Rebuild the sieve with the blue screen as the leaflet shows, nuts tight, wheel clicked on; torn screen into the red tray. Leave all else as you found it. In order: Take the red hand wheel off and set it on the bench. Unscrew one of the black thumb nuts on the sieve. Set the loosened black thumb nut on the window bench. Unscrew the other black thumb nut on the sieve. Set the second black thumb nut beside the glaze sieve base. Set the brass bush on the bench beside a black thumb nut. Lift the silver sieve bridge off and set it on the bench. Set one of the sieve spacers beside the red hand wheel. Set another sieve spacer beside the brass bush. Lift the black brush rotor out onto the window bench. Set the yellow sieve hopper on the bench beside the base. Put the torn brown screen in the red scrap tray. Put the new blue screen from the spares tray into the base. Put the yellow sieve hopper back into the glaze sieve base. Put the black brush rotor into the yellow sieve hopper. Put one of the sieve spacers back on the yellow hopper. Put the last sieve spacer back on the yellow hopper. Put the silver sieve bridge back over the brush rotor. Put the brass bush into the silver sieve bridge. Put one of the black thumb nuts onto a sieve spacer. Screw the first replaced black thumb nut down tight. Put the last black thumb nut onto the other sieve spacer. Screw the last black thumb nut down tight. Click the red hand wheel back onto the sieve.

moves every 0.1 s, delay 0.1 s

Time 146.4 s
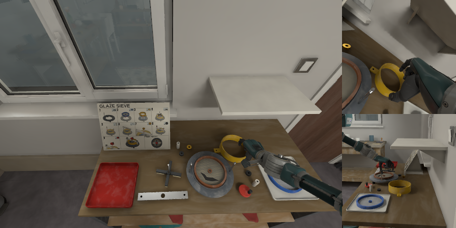C545 R587668349497596526496473596046t515503624i516583618m506544574r490540566l478539559e615588247

R455478482492495499500t500511484i500497493
R453504482492495499500t501509488i500498499
R451526482492496499500t500509498i501492498m500500499r500500499
R452534483492496499500t500500498i500499500m500499500r499500500
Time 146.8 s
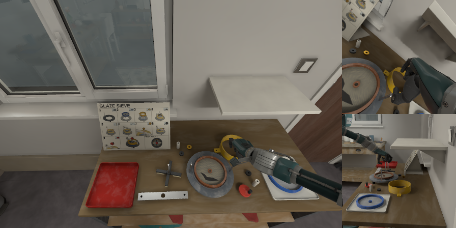C545 R569664342498599515489485598029t516517608i516576608m506544574r490540566l478539559e617581250

R454537484492496499500t500502499i500497499
R459540486492496499500t500499498i499504501m500500501r500500501e481531515
R470538489493497499500t500500499
R484528494496498499500
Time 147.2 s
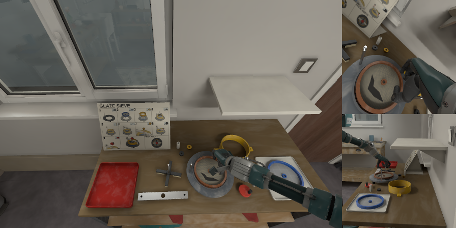C545 R552679335498600504484496599025t516519607i516574607m506543574r490540566l478539559e610595255

R495517497498498499500
R499507498499499499500
R499502499
hold
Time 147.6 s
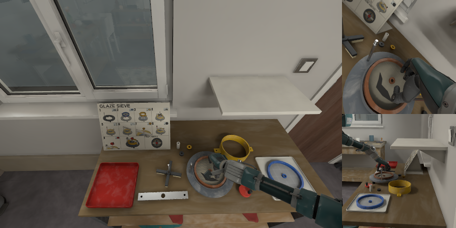C545 R550686334500600500482500598026t516518607i516576608m506544575r490540566l478539559e607600257

hold
hold
R499510499t501505500i501495500
R498521499
R497524499i501495500
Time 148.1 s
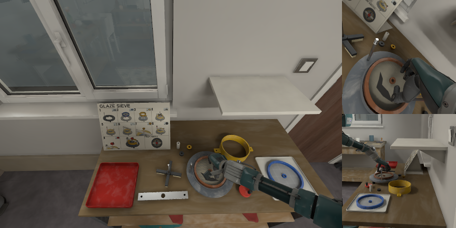C545 R550690334500600500482500598021t517521607i517572608m506544575r490540566l478539559e605603257

R498518500i500495500
R499511500500500500500i500495500
R499505499t500501500i500495500
R499502499t500503500i500495500
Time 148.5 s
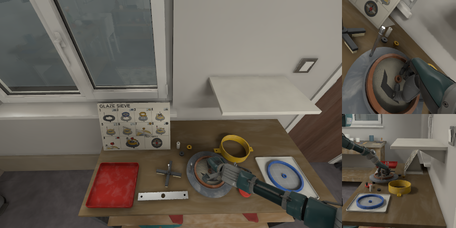C545 R549695335500600500482500598017t517523607i517567608m506544575r490540566l478539559e603605257

R499501499t500504500i500495500
R499501499t501504500i501495500
Rt500504500i500501500
Rt500504500i500502500
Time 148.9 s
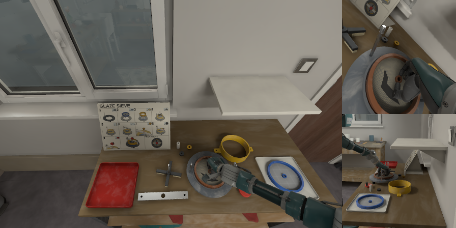C545 R549696335500600500482500598011t517527607i518562608m506544575r490540566l478539559e603606257

R499500499t500502499i500496499m500500499r500500499
Rt500504497i501492497m500500497r500500497l501500498
Rt501507496i502489495
Rm500500497r500500497l501501497
